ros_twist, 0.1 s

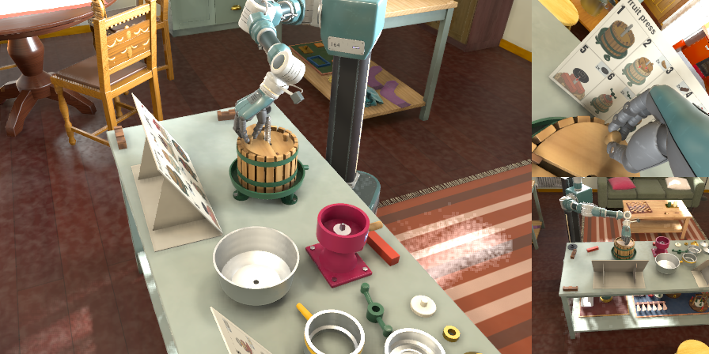R 735 -101 214, -6 -11 -99, 74 -67 3, 8, tips 15 31 124, 24 56 126, 6 54 125, -10 43 56, -22 42 51. Base. Camera 1844 406 980, -74 -30 -60, -39 92 1

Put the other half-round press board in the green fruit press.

twist: {linear: {x: -0.004, y: -0.006, z: -0.016}, angular: {x: 0.11, y: -0.11, z: -0.05}}
gripper: {position: 0.000}
thumb: {thumb_x: 0.000, thumb_y: 0.000, thumb_z: 0.000}
index: {index_x: 0.000, index_y: 0.000, index_z: 0.000}
middle: {middle_x: 0.000, middle_y: 0.000, middle_z: 0.000}
ring: {ring_x: 0.000, ring_y: 0.000, ring_z: 0.000}
little: {little_x: 0.000, little_y: 0.000, little_z: 0.000}
cmd_vel: {linear: {x: 0.000, y: 0.000}, angular: {z: 0.00}}
